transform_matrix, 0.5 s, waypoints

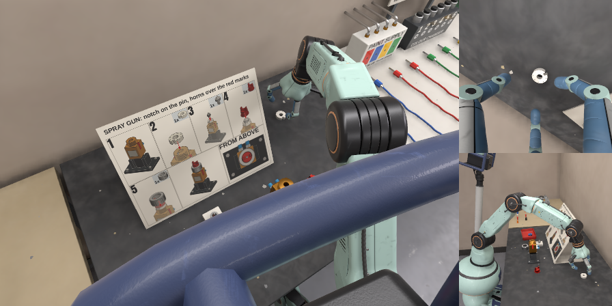R 518 -353 68, 26 -6 -96, -9 99 -8, 76, tips 0 -53 147, 37 21 144, -36 21 143. Camera 89 232 772, 44 -37 -82, -61 -79 2
matrix: -0.960 -0.095 0.263 0.518 -0.113 0.992 -0.057 -0.353 -0.255 -0.085 -0.963 0.068; gripper: 0.076; thumb: 0.000 -0.053 0.147; index: 0.037 0.021 0.144; middle: -0.036 0.021 0.143

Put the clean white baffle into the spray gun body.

matrix: -0.982 0.013 0.187 0.520 0.005 0.999 -0.041 -0.353 -0.188 -0.039 -0.981 0.062; gripper: 0.047; thumb: 0.000 -0.032 0.133; index: 0.027 0.015 0.133; middle: -0.027 0.016 0.133
